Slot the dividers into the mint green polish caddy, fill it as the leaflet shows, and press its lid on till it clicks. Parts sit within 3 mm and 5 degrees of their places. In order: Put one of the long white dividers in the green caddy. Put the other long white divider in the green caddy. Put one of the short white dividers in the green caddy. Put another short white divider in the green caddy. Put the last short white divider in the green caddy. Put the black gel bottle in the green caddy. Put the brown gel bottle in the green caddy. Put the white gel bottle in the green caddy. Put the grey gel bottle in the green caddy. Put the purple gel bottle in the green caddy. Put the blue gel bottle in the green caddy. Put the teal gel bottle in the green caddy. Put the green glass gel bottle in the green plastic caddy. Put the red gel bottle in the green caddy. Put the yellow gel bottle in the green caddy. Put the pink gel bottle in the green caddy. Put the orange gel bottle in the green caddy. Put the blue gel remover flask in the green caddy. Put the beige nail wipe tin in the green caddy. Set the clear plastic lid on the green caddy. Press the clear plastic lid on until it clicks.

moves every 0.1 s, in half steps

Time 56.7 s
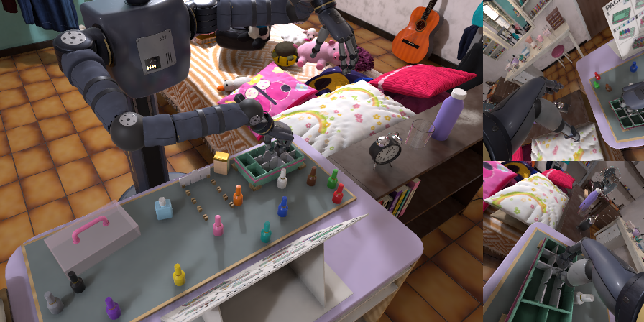C543 R530687467503600505589495546012t515534624i524559625m506562625r490541560l479539554e435638422 L564623488500600500432500573096t515512623i521394624m504394625r487393622l472396602e550619573

R473452492499526501500m500497500r500500502l500500502
R461464486499534501500r500500502l501500502
R451478483499534501500t500501500r500500502e460472469
R447486482499534501500r500500502l501500502e460476472
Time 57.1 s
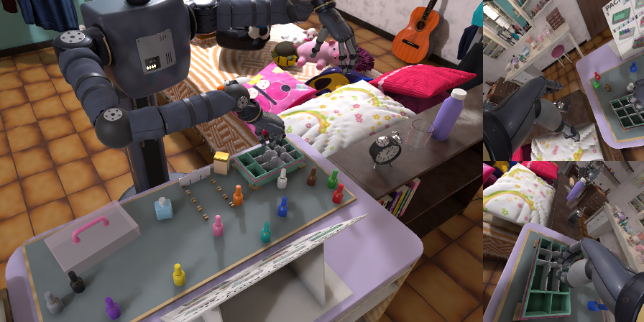C543 R522680465503600503597496525011t515534624i524560625m506560625r490541563l479539557e428631416 L564623488500600500432500573096t515512623i521394624m504394625r487393622l472396602e550619573

R447490482500536500500r500500502l500500502
R445494483500536500500r500500502
R445494483500536503500r500500502
R447496482500536503500
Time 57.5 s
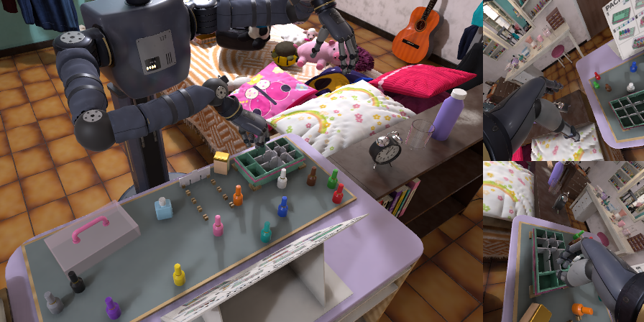C543 R512678461504600502600496501010t515535624i524560625m506559625r490541565l478539559e419630411 L564623488500600500432500573096t515512623i521394624m504394625r487393622l472396602e550619573

R447498482499536501500
R445500483499536501500
R447498482500534503500
R447500482500534503500e474496490
